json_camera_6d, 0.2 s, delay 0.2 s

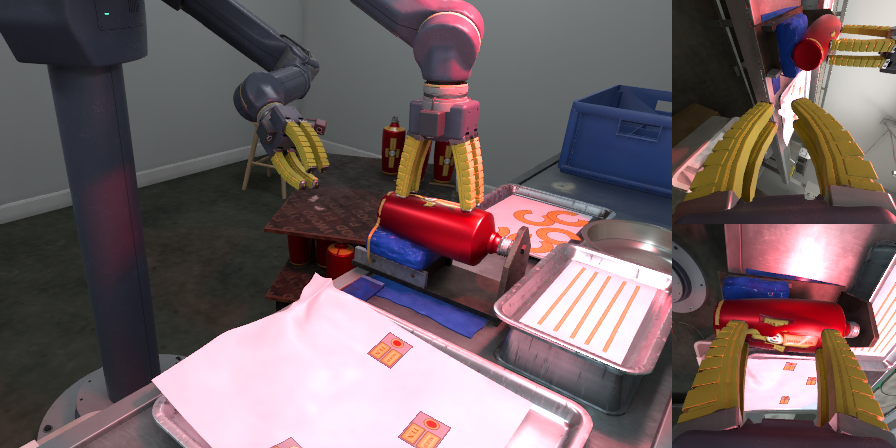R 161 -39 809, 1 93 37, 80 22 -56, 88. L -42 -87 943, 49 73 -47, 41 -67 -62, 21. Camera 449, 4 -91 -42
{"right": {"position": [0.161, -0.039, 0.809], "rotation": [0.603, -0.305, 0.737, 0.798, 0.217, -0.563], "gripper": 0.088}, "left": {"position": [-0.042, -0.087, 0.943], "rotation": [0.767, -0.108, 0.633, 0.413, -0.671, -0.616], "gripper": 0.021}}

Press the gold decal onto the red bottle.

{"right": {"position": [0.158, -0.035, 0.811], "rotation": [0.603, -0.302, 0.739, 0.798, 0.217, -0.562], "gripper": 0.089}, "left": {"position": [-0.042, -0.086, 0.942], "rotation": [0.767, -0.108, 0.633, 0.414, -0.671, -0.615], "gripper": 0.020}}
